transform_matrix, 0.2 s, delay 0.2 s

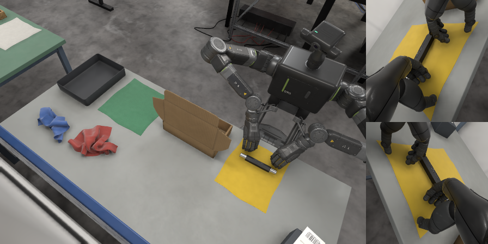R 444 -78 855, 1 0 -100, 82 57 0, 38, tips 15 20 124, 21 73 125, 4 73 125, -12 74 122, -27 76 109. L 446 71 855, 0 0 -100, -82 58 0, 37, tips 15 -20 124, 21 -73 125, 4 -73 125, -13 -74 121, -27 -76 109. Base. Camera 1171 -32 1883, -51 -31 -80, -55 83 3
right matrix: -0.571 0.821 0.005 0.444 0.821 0.571 -0.004 -0.078 -0.006 0.002 -1.000 0.855; gripper: 0.038; thumb: 0.015 0.020 0.124; index: 0.021 0.073 0.125; middle: 0.004 0.073 0.125; ring: -0.012 0.074 0.122; little: -0.027 0.076 0.109
left matrix: -0.577 -0.817 0.003 0.446 -0.817 0.577 -0.002 0.071 -0.001 -0.004 -1.000 0.855; gripper: 0.037; thumb: 0.015 -0.020 0.124; index: 0.021 -0.073 0.125; middle: 0.004 -0.073 0.125; ring: -0.013 -0.074 0.121; little: -0.027 -0.076 0.109
base: 0.000 0.000 0.000

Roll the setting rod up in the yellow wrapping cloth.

right matrix: -0.571 0.821 0.004 0.446 0.821 0.571 -0.005 -0.077 -0.006 0.000 -1.000 0.852; gripper: 0.029; thumb: 0.015 0.024 0.124; index: 0.021 0.068 0.125; middle: 0.004 0.068 0.125; ring: -0.012 0.069 0.122; little: -0.027 0.072 0.109
left matrix: -0.577 -0.817 0.001 0.448 -0.817 0.577 0.000 0.070 -0.001 -0.001 -1.000 0.850; gripper: 0.027; thumb: 0.015 -0.026 0.125; index: 0.021 -0.067 0.126; middle: 0.004 -0.068 0.125; ring: -0.013 -0.069 0.121; little: -0.027 -0.072 0.109
